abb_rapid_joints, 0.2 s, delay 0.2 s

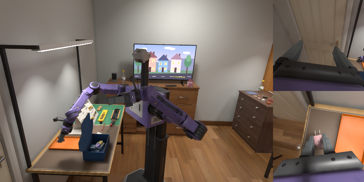R joints 102 22 61 74 61 70 53, 683 -144 956, 46 -11 -88, -24 -97 0, 27. L joints 138 93 84 129 56 57 4, 497 325 1385, 98 -19 -7, -20 -93 -30, 94. Torso joints 779. Base. Camera 790 1010 1687, -52 -79 -32, -84 55 2
T_ROB_R: MoveAbsJ [102.3,21.9,61.4,73.8,61.0,69.6,53.1], vmax, fine, tool0;
T_ROB_R: g_MoveTo 26.9;
T_ROB_L: MoveAbsJ [138.3,92.9,84.5,128.7,56.2,57.4,4.4], vmax, fine, tool0;
T_ROB_L: g_MoveTo 94.0;
Set_torso [778.7];
Set_base [0.0,0.0,0.0];

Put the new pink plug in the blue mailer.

T_ROB_R: MoveAbsJ [106.3,13.7,65.5,74.7,64.4,73.1,47.1], vmax, fine, tool0;
T_ROB_R: g_MoveTo 17.2;
Set_base [-0.2,0.0,0.0];
